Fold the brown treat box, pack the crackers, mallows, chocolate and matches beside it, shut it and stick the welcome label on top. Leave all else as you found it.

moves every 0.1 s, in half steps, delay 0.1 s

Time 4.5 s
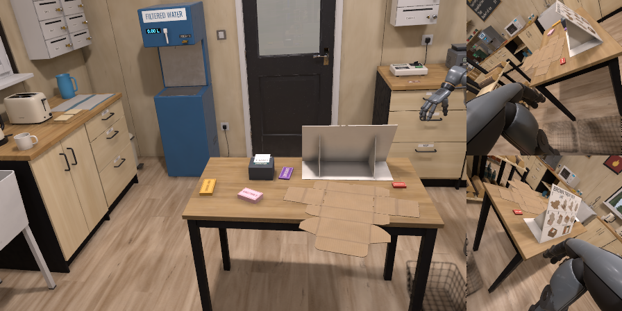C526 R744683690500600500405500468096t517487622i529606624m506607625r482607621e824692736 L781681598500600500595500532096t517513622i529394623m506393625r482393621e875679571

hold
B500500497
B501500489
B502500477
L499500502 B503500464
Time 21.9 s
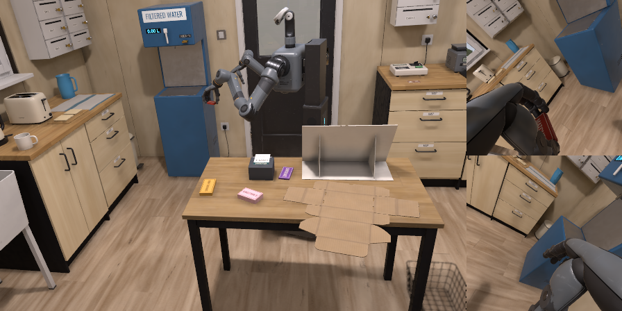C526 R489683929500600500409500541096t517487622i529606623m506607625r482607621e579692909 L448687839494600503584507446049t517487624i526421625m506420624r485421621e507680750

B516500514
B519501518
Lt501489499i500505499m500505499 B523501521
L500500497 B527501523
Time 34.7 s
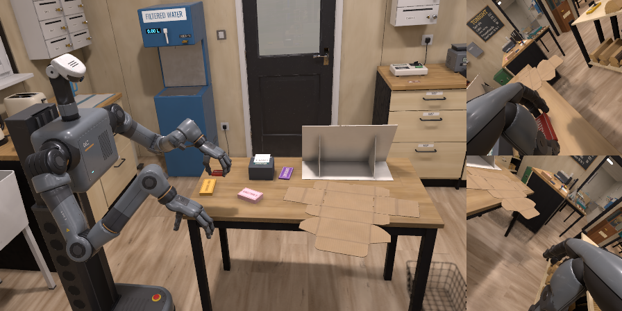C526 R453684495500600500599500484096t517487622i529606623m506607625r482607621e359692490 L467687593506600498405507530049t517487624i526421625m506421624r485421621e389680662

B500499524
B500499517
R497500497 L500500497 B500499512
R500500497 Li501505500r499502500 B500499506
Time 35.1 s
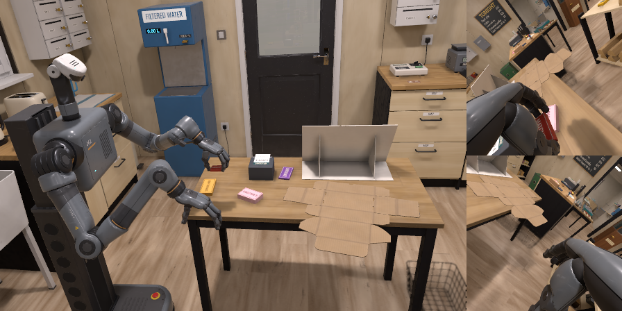C526 R458683503500600500600500491096t517487622i529606623m506607625r482607621e365692492 L466687602506600498403507523049t517487624i526421625m506421624r485421621e382680666

Li501505500r499502500
Li501505499r499502500
Lt500489499i501505499r499502500
Li501505499r499502500
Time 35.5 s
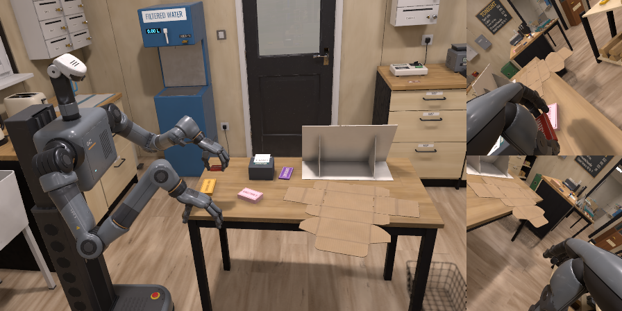C526 R458684504500600500600500492096t517487622i529606623m506607625r482607621e366692493 L466687603506600499403507522049t517487624i526421625m506421624r485421621e381680667

Li501505500r499502500
Lt500488499i501505500r499502500
Li501505500r499502500
Li501505500r499502500
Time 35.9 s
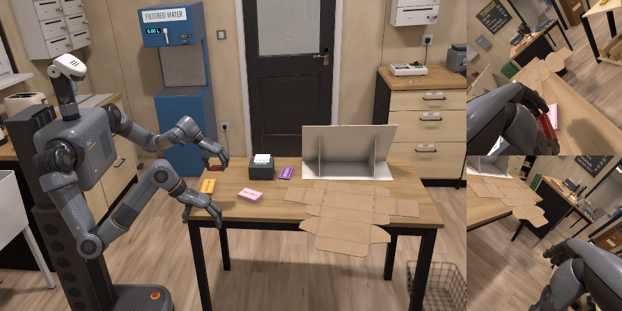C526 R458684504500600500600500492096t517487622i529606623m506607625r482607621e366692493 L466687603506600499403507522049t517487624i526421625m506421624r485421621e381680667

Li501505499r499502500
Li501505499r499502500 B500500500
L503504518i501505499r499502500
L510510547i501505500r499502500
L515518575500500503500i501505500r499502500
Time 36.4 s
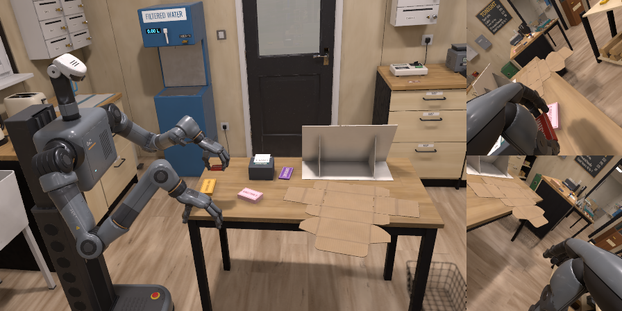C526 R458684504500600500600500492096t517487622i529606623m506607625r482607621e366692493 L466688606506600499403507523049t517487624i526421624m506421624r485421621e380680667

L518522593500498503500i501505500r499502500
L520524600i501505500r499502500
L520522600i501505500r499502499
L522522602502498501500i501505499r499502499
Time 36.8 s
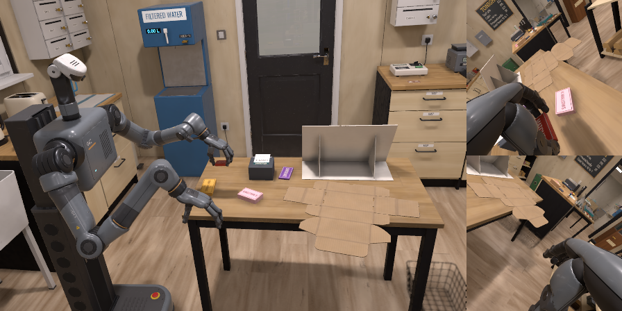C526 R458684504500600500600500492096t517487622i529606623m506607625r482607621e366692493 L470693626505600499403505522049t517487624i526421625m506421624r485421621e372678674

L520524600i501505499r499502500
L520524600502498501500i501505499r499501500
L520524600500498503500i501505500r499502500
L520522600i501505500r499502500
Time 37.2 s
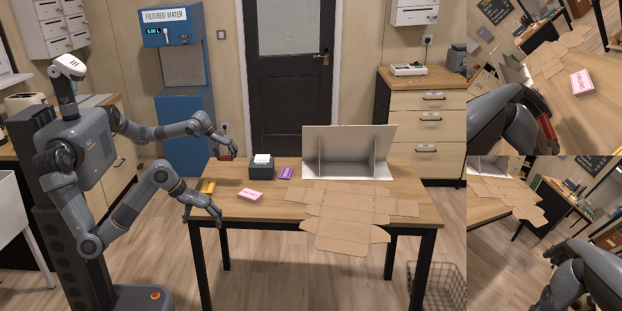C526 R458684504500600500600500492096t517487622i529606623m506607625r482607621e366692493 L474698648504600499402504521049t517487624i526421625m506421624r485421621e367674680

L522522599502500501500i501505500r499502500
L522522599i501505500r499502500
L522522602502498501500i501505500r499502500
L520524600i501505499r499502500
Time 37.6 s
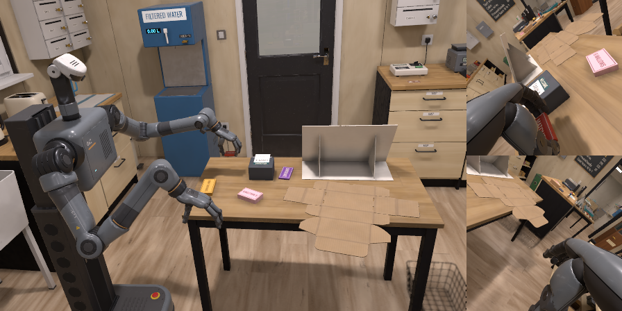C526 R458684504500600500600500492096t517487622i529606623m506607625r482607621e366692493 L479703670502600499402502521049t517487624i526421625m506421624r485421621e366670683

L520524600502498501500i501505499r499502500
L520534595t500489499i501505499r499502500
L519544589502500501500i501505500r499502500
L513564566t500488499i501505500r499502500
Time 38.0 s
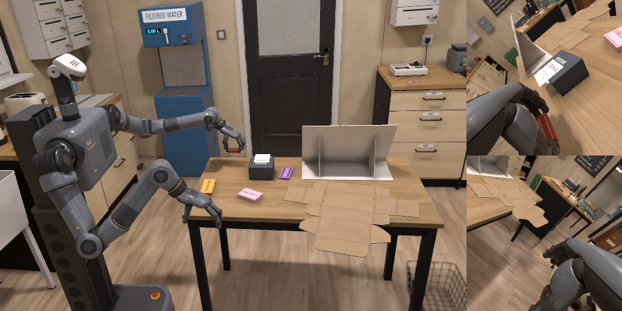C526 R458683504500600500600500492096t517487622i529606623m506607625r482607621e366692493 L483710692501600500402501520049t517487624i526421625m506421624r485421621e371667684

L507588532502498501500i501505500r499502500
L501584508i501505500r499502500
L498554499i501505499r499502499
L500526497i501505499r499502499
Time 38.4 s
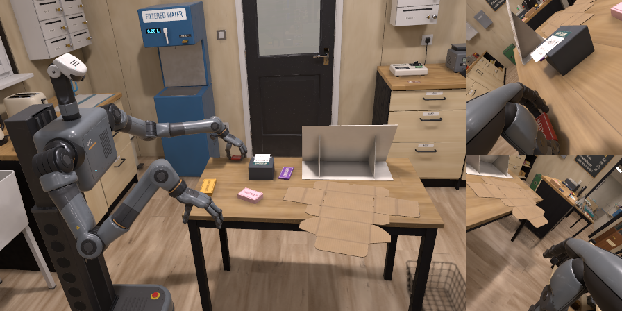C526 R458684504500600500600500492096t517487622i529606623m506607625r482607621e366692493 L484726699500600500402500519049t517487624i526421625m506421624r485421621e376669680

L500510497i501505499r499502500
Li501504500r499501500
Li501505500r499502500
L502502501t501487499i501505500r499502500
Li501505500r499502500
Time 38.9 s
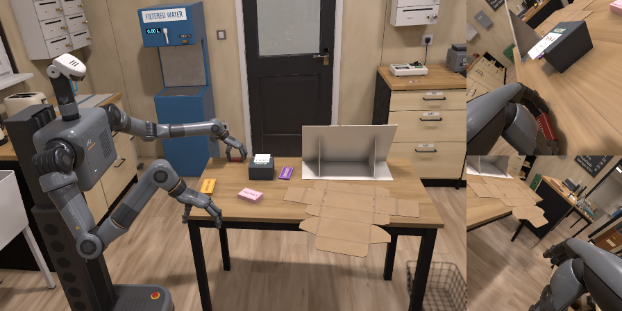C526 R458683504500600500600500492096t517487622i529606623m506607625r482607621e366692493 L484728699500600500402500519049t517487624i526421625m506421624r485421621e377670679

Li501505500r499502500
Li501505500r499502500
Li501505500r499502500
L500500500i501505499r499502500
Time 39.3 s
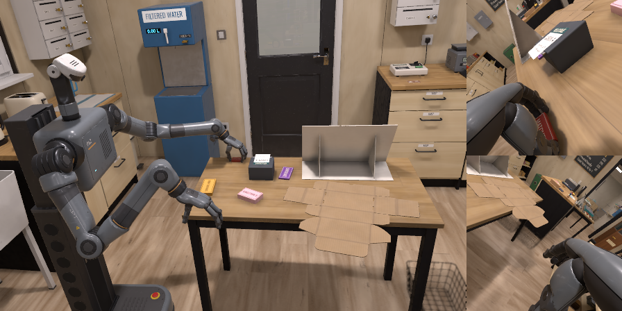C526 R458683504500600500600500492096t517487622i529606623m506607625r482607621e366692493 L485728699500600500402500519049t517487624i526421625m506421624r485421621e377670679

Li501505499r499502500
Li501505499r499502500
Li501505500r499502500
Lt500492499i501503500m500503499r500501500
L498502499t500498500i500501500m500501500
L498504499t500501500i500499500m500499500r500499500
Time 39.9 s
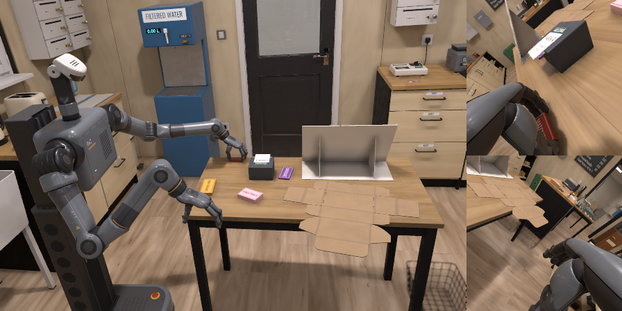C526 R458683504500600500600500492096t517487622i529606623m506607625r482607621e366692493 L485728699500600500402500519049t517487624i526421625m506421624r485421621e377670679

Lt500501500i500498500m500499500r500498500
L498504499t500502500i500498500m500498500r500497500
Lt500503500i500497500m500497500r500497500
Lt500507500i501492500m500493500r499493500
Lt500508500i501491500
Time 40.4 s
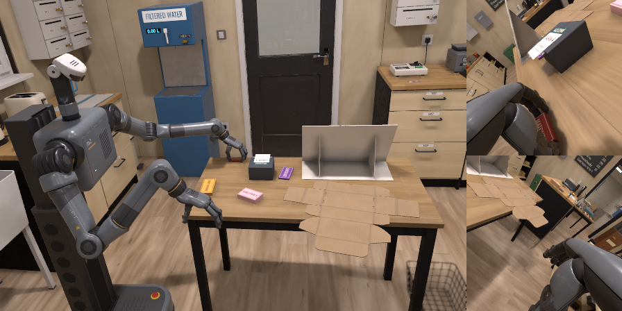C526 R458683504500600500600500492096t517487622i529606623m506607625r482607621e366692493 L484728699500600500402500519053t517489624i527420625m506419624r484419621e377670679

Lt500507500i501491500
Lt500503500i501494500
Lt500499500m500497501
L500500500i500501500m500498501
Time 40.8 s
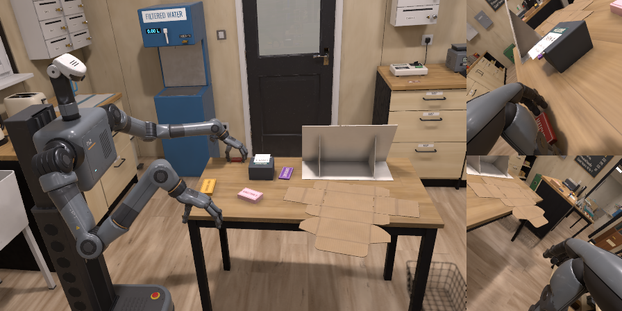C526 R458683504500600500600500492096t517487622i529606623m506607625r482607621e366692493 L484728699500600500402500519069t517497624i528409625m506413624r484412621e377670679

L498486499t500494500i500504500m500500501
L498446496t500490500i499507500m500502500
L492418485t500489500i500507500m500503499
L473430454t500503500i500500499m500499500
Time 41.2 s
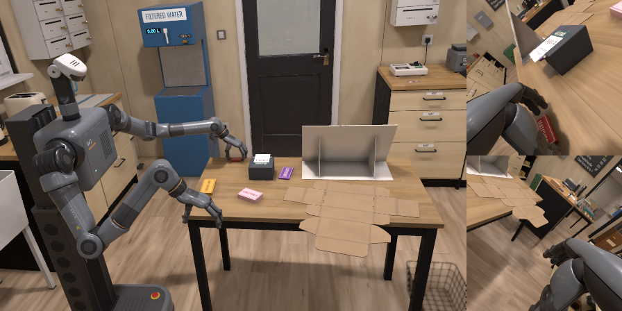C526 R458684504500600500600500492096t517487622i529606623m506607625r482607621e366692493 L484725698500600500402500519065t517493624i527411625m506412625r484412621e375669681

L458458426500498500500i500498500m500498500
L451478412499496502500i500497500
L449490408499496502500
L449494408497496500500
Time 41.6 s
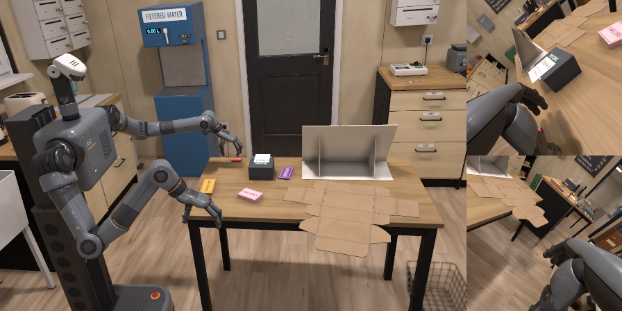C526 R458683504500600500600500492096t517487622i529606623m506607625r482607621e366692493 L476712684500600501402500518064t517493624i527413625m506412625r484412621e364670684

L449494408497496500500
L449492408
L449492408500498500500
L450492407500496500500
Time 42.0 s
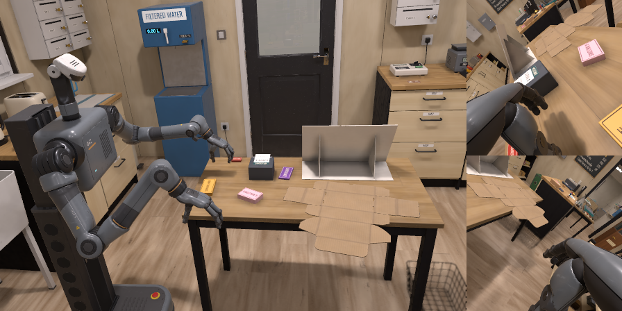C526 R458683504500600500600500492096t517487622i529606623m506607625r482607621e366692493 L465710664500600500401500515065t517494624i527413625m506412625r484412621e354674682

L451492409499496502500
L451492409499496502500
L452492413
L459494427
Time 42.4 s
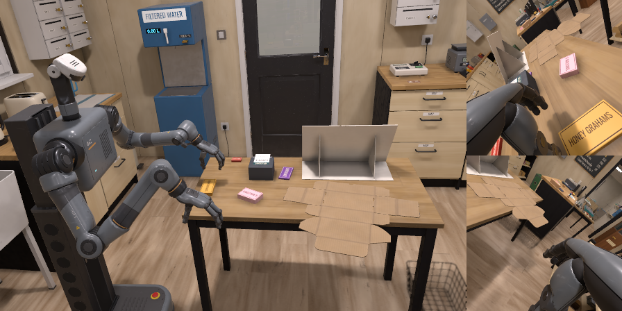C526 R458684504500600500600500492096t517487622i529606623m506607625r482607621e366692493 L455709644500600500401500511066t517494624i527413625m506412625r484412621e348679678

L471496447499498502500
L486498473
L496500492
hold
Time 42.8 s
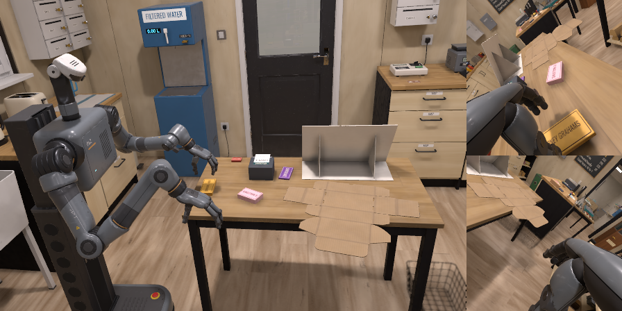C526 R458683504500600500600500492096t517487622i529606623m506607625r482607621e366692493 L448707632500600500400500510066t517494624i527413625m506412625r484412621e346681675

hold
L500530500t500504500i500496500m500496500r500496500
L501562498
L498578499
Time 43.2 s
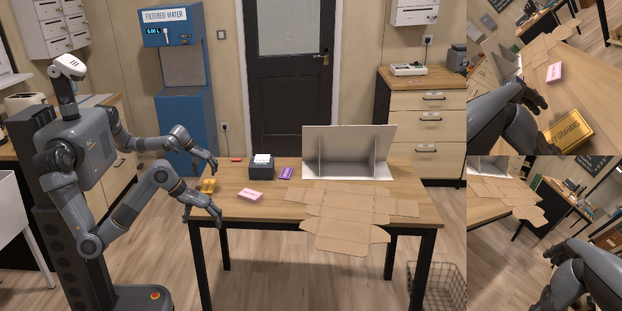C526 R458683504500600500600500492096t517487622i529606623m506607625r482607621e366692493 L448710632500600500401500510067t517495624i527412625m506412625r484412621e346682675

L498576499
L498558499
L500536500
L500516500
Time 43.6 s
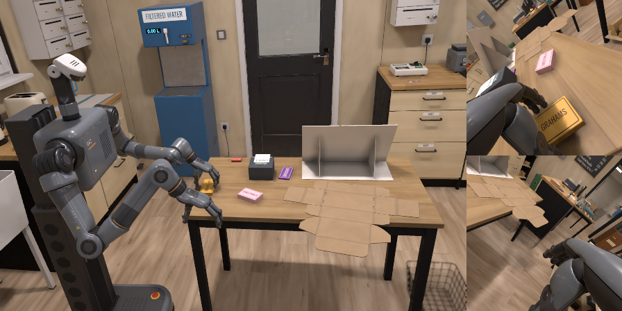C526 R458684504500600500600500492096t517487622i529606623m506607625r482607621e366692493 L448725632500600500401500510073t517498624i528409625m506408625r483409621e342684672

hold
L500500500
hold
Lt500498500i500503500m500503500r500502500
Lt500493500i499509500m500508500r501508500
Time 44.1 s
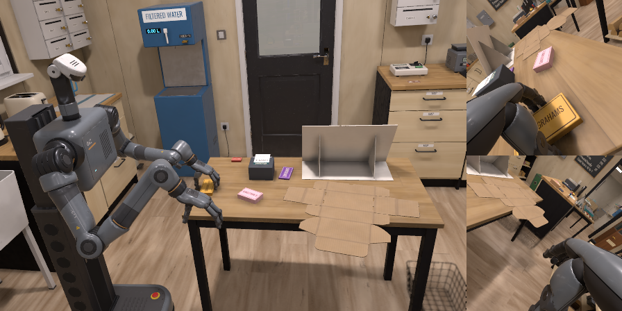C526 R458684504500600500600500492096t517487622i529606623m506607625r482607621e366692493 L448728632500600500401500510073t517498624i528409625m506408625r483409621e342685671

Lt500489500i499511500m500511500r501511500
Lt500490500i499505500m500505500r500504500
Lt500501500m500505500r500505500
Lt500497500i500502500m500500499r500500499
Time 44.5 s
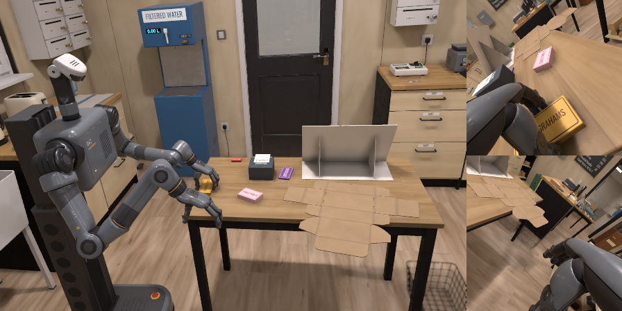C526 R458684504500600500600500492096t517487622i529606623m506607625r482607621e366692493 L448728632500600500401500510059t517492624i527417625m506416625r484416621e342685671

Lt500492500i500506500m500502500r500501500
Lt501486499i499508499m500502499r500501500
L500496500i500507500m500503500
L499476504t501487499i499508499m500505499
L501456514t501487499
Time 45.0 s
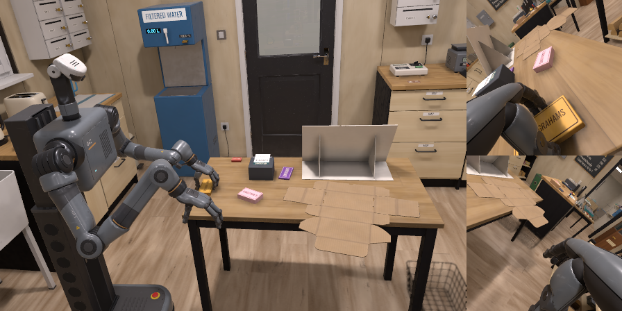C526 R458684504500600500600500492096t517487622i529606623m506607625r482607621e366692493 L448728632500600500401500510057t517491624i527418625m506417624r484417621e342685671

L505452541i499509499r500502500
L509462567500502500500m500505500
L512478586
L513494594
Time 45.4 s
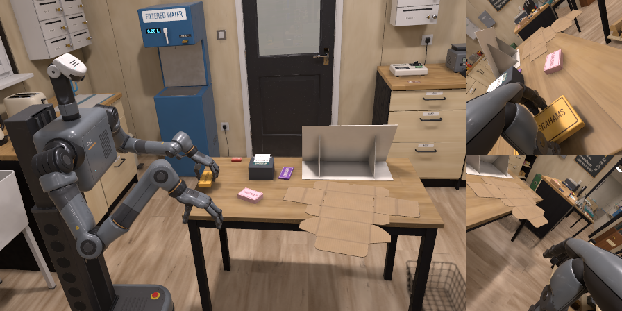C526 R458684504500600500600500492096t517487622i529606623m506607625r482607621e366692493 L449718640500600500401500511055t517490624i527419624m506418624r484417621e342680676

L511500596
L510500594503500500500
L510500594
L511500596
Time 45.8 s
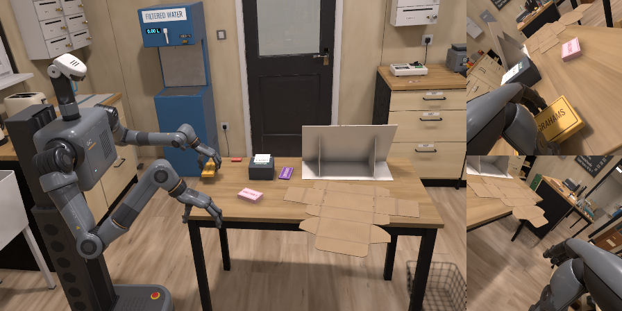C526 R458684504500600500600500492096t517487622i529606623m506607625r482607621e366692493 L452718661500600500401500511055t517490624i527419624m506418625r484417621e340674682

L511500596500502500500
L511504593
L510524581
L510542566
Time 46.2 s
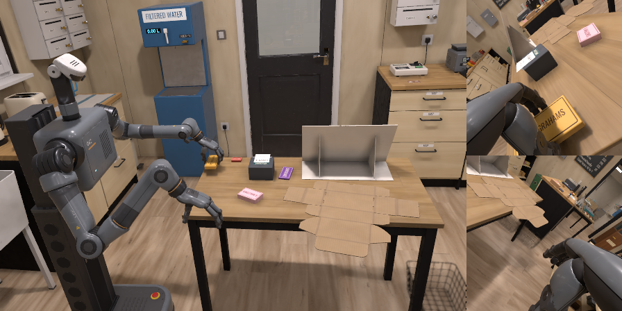C526 R458683504500600500600500492096t517487622i529606623m506607625r482607621e366692493 L454718681500600500401500513055t517490624i527419624m506418625r484417621e341668686

L505544538
L501534514
L499520502
hold
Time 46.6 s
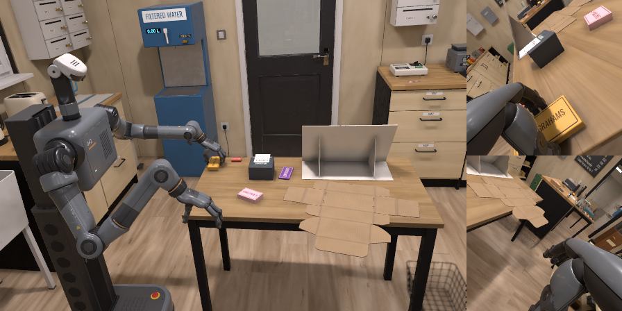C526 R458684504500600500600500492096t517487622i529606623m506607625r482607621e366692493 L455727691500600500401500512055t517490624i527419624m506418625r484417621e343668686

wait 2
Lt500490500i500506500m500503500
Lt500497500i500502500m500501500r500501500
Lt500501500i500499500m500499500r500499500
Lt500501500i500499500m500499500r500498500
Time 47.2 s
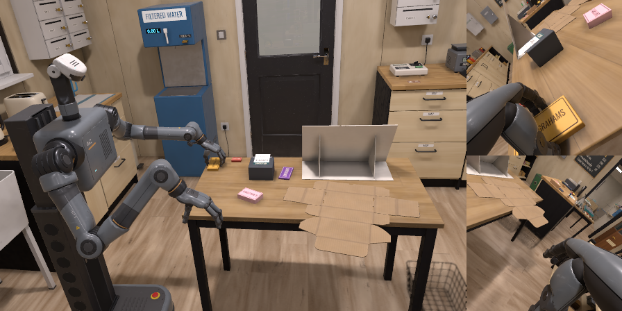C526 R458684504500600500600500492096t517487622i529606623m506607625r482607621e366692493 L455727691500600500401500512057t516492624i527418625m506418625r484417621e343669686

L500500500t500501500i500498500m500498500r500497500
Lt500502500i500498500m500497500r500497500
Lt500505500i501493500m500493500r499494500
Lt500506500i501493500
Lt500503500
Li500498500
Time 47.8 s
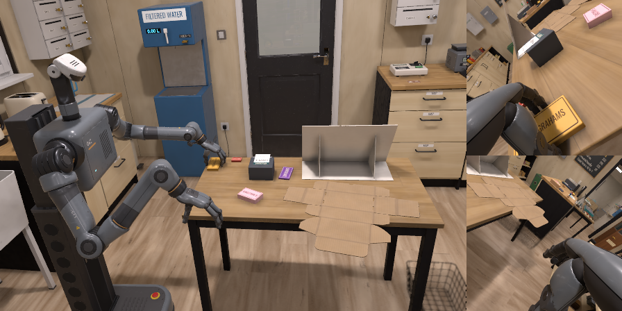C526 R458684504500600500600500492096t517487622i529606623m506607625r482607621e366692493 L455727691500600500401500512069t516497624i527411625m506411625r484411621e343669686

hold
L500496500
L500488500
L501454496
L505422488500496500500
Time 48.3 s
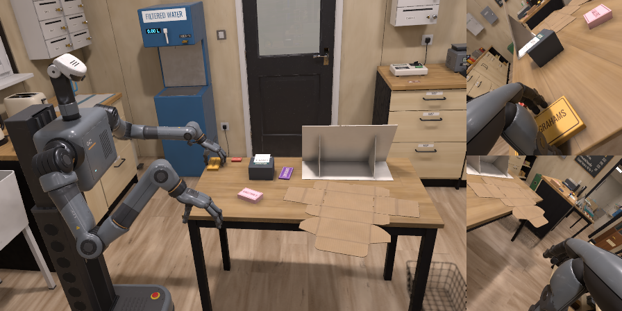C526 R458684504500600500600500492096t517487622i529606623m506607625r482607621e366692493 L455726691500600500401500512071t516497624i528409625m506410625r484410621e343668686

L519428461500486500500
L534454432500476500500
L545476415500472500500
L549488410500470500500
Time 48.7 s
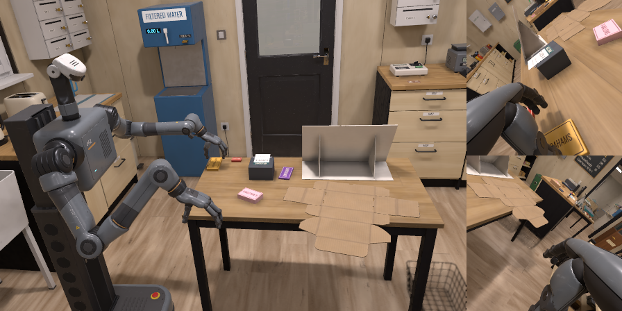C526 R458683504500600500600500492096t517487622i529606623m506607625r482607621e366692493 L459713683500600500400500502071t516497624i528409625m506410625r484410621e345668687

L548494408500468500500
L547494409500468500500
L547494409500468500500
L547494409500468500500
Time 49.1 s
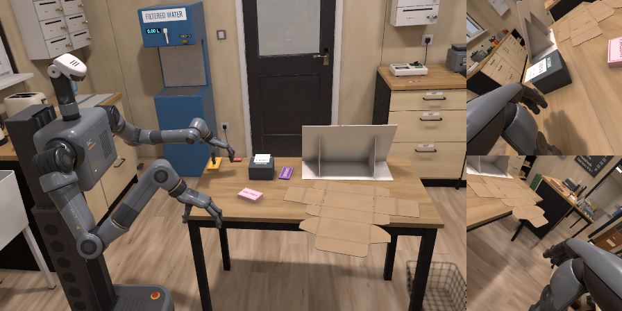C526 R458683504500600500600500492096t517487622i529606623m506607625r482607621e366692493 L470711663500600500402500478071t516497624i528409625m506410625r484410621e359677679

L547494409500470500500
L547494409500470500500
L546494408500468500500
L546494408500468500500
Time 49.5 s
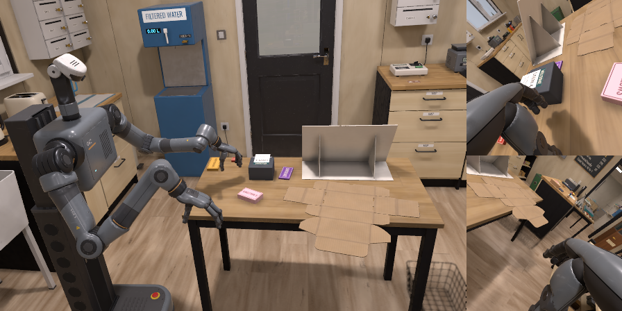C526 R458684504500600500600500492096t517487622i529606623m506607625r482607621e366692493 L480710643500600500410500456071t516497624i528409625m506410625r484410621e377683666

L547494409500468500500
L547494409500468500500
L547494409501470498500e570478416
L545494412501470498500e565470416
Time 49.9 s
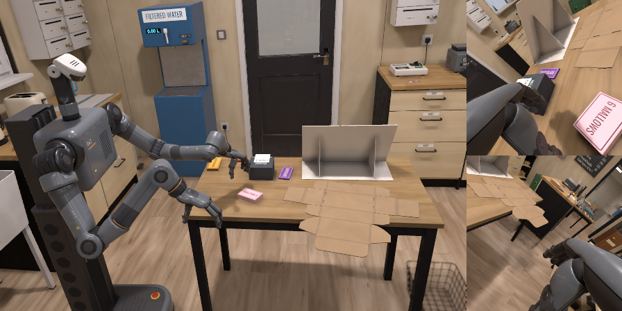C526 R458684504500600500600500492096t517487622i529606623m506607625r482607621e366692493 L491708623499600500424499435071t516497624i528409625m506410625r484410621e394682647

L539494426498474499500
L529494443498480499500
L514498470
L505500491
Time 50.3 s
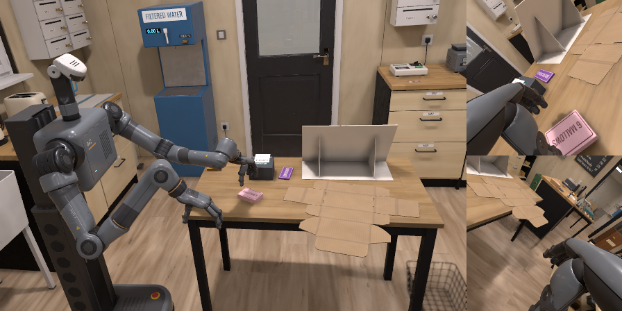C526 R458684504500600500600500492096t517487622i529606623m506607625r482607621e366692493 L500707607500600500439500421071t516497624i528409625m506410625r484410621e406676631

L499500502500500500500
hold
hold
L501532498t500503500i500497500m500497500r500496500
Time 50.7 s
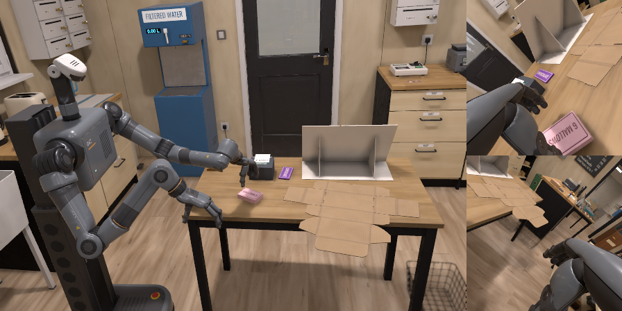C526 R458683504500600500600500492096t517487622i529606623m506607625r482607621e366692493 L500707606500600500440500420071t516497624i528409625m506410625r484410621e407675629

L503562500t500504500i500496500m500496500
L501578498
L501576498
L500558500
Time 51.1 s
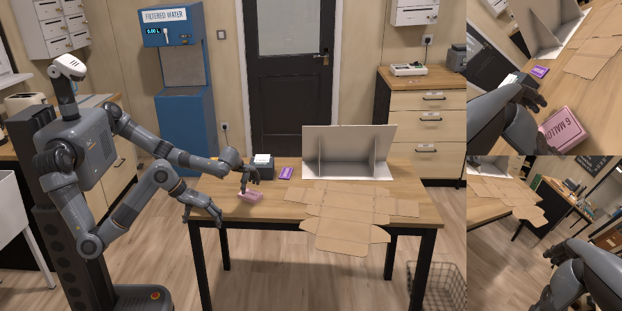C526 R458684504500600500600500492096t517487622i529606623m506607625r482607621e366692493 L500718605500600500440500420078t516501624i528406625m506406625r483406621e405677628

L498534499
L498516499
hold
hold
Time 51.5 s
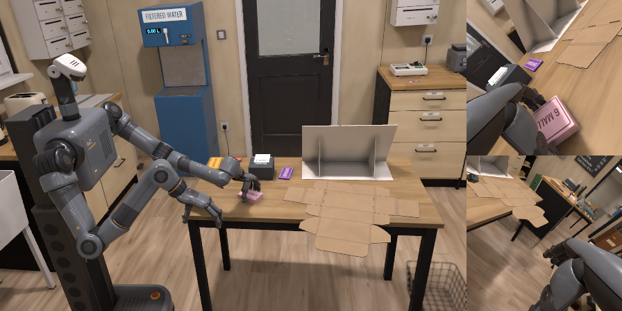C526 R458684504500600500600500492096t517487622i529606623m506607625r482607621e366692493 L500727605500600500439500420079t516501624i528406625m506406625r483406621e404678626

hold
Lt501495500i499506500m500505500r500505500
Lt501489500i499511500m500511500r501510500
Lt500492500i499506500m500506500r500506500
Lt500496500i500502500m500501499r500505500
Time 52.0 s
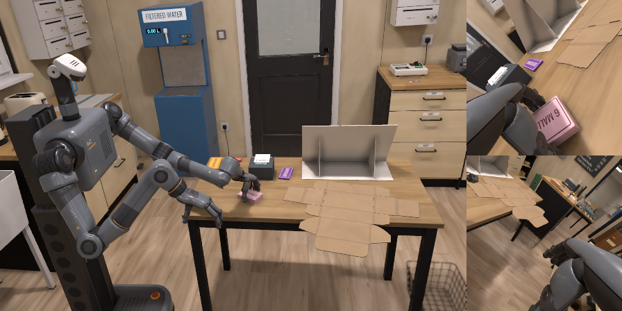C526 R458684504500600500600500492096t517487622i529606623m506607625r482607621e366692493 L500727605500600500439500420066t517495624i527413625m506413625r484413621e404678626

Lt500492500i500504500m500501499r500504500
Lt501487500i499507500m500503500
L499488502r500502500
L497464503t500486499i499508500m500505500
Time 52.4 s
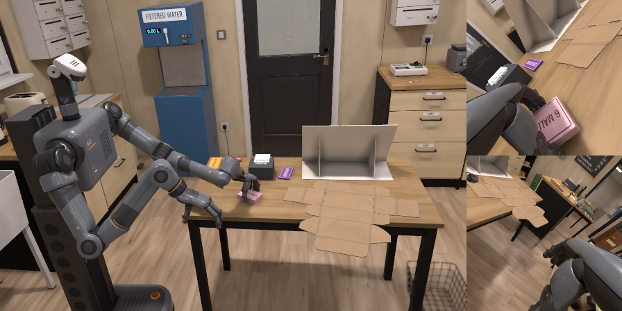C526 R458684504500600500600500492096t517487622i529606623m506607625r482607621e366692493 L500727605500600500439500420062t517492624i527414625m506414624r484414621e404678626

L490448518500506500500e495502535
L475446542500516500500
L462460565500524500500
L454478577500530500500
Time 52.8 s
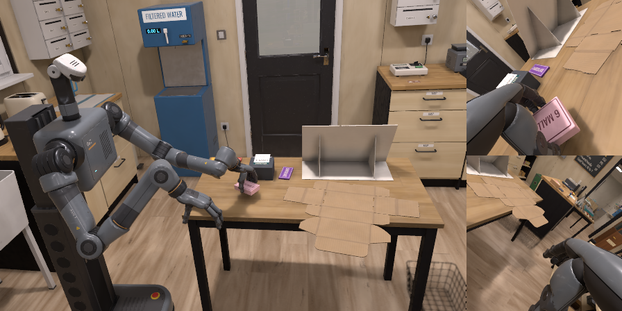C526 R458684504500600501600500492096t517487622i529606623m506607625r482607621e366692493 L497717611500600500433500426061t517492624i527415625m506414625r484414621e402679634

L452490582499532502500
L455494582499532502500
L458496585500534500500
L462498586500534500500e434490585
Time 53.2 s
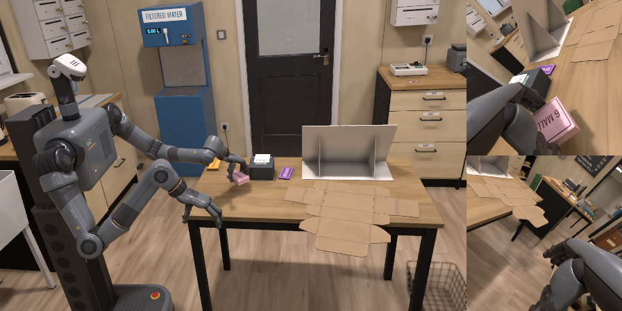C526 R458684504500600500600500492096t517487622i529606623m506607625r482607621e366692493 L487714629500600500417500444061t517492624i527415625m506414625r484414621e388684653

L471498588500534500500e441478581
L480500590500534500500
L487502591500534500500
L495504590500534500500
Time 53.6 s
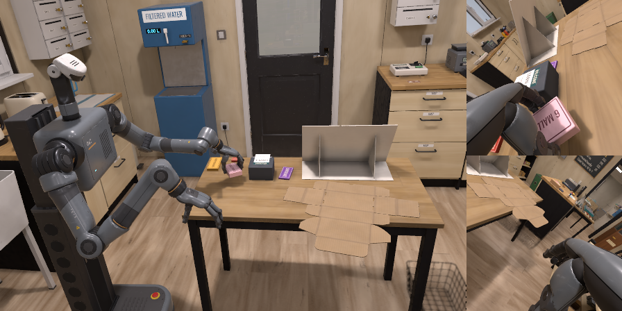C526 R458683504500600500600500492096t517487622i529606623m506607625r482607621e366692493 L481714649500600500405500468061t517492624i527415625m506414625r484414621e374680670

L500506591500534500500
L504508592500534500500
L506522583500530500500
L503546568500526500500
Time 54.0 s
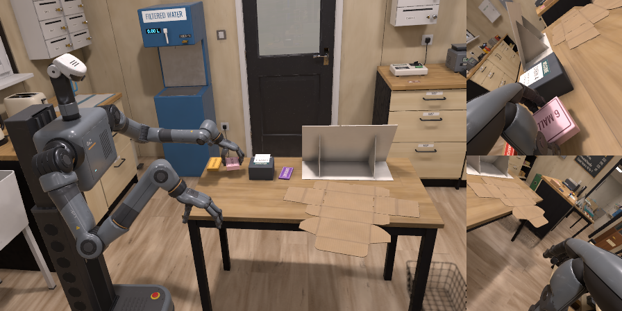C526 R458683504500600500600500492096t517487622i529606623m506607625r482607621e366692493 L481716669500600500400500494061t517492624i527415625m506414625r484414621e368673681

L503556544500518500500
L500546518
L500528503
L498512499
